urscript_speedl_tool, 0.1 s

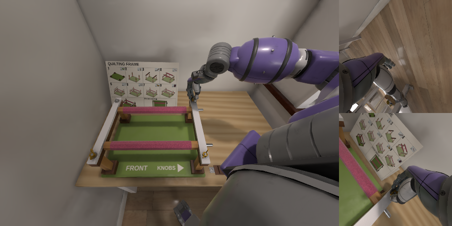R 115 370 409, 7 98 -18, -36 19 92, 18, tips 15 30 125, 23 63 125, 6 64 126, -10 40 66. L -11 842 -447, 92 40 -7, 33 -64 69, 96, tips 15 12 123, 21 -106 124, 4 -106 125, -13 -107 122. Base. Head -40 50. Camera 1325, 0 76 65, 100 0 0

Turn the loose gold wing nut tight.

speedl(in_tool([0.004, 0.012, -0.004, 0.05, 0.45, 2.24]), a=5) # right
rq_move(215) # right
set_thumb([0.000, 0.000, 0.000]) # right
set_index([0.000, 0.000, 0.000]) # right
set_middle([0.000, 0.000, 0.000]) # right
set_ring([0.000, 0.000, 0.000]) # right
speedl(in_tool([0.000, 0.000, 0.000, 0.00, 0.00, 0.00]), a=5) # left
rq_move(0) # left
set_thumb([0.000, 0.000, 0.000]) # left
set_index([0.000, 0.000, 0.000]) # left
set_middle([0.000, 0.000, 0.000]) # left
set_ring([0.000, 0.000, 0.000]) # left
set_base([0.000, 0.000, 0.00])
set_head([0.00, 0.00])
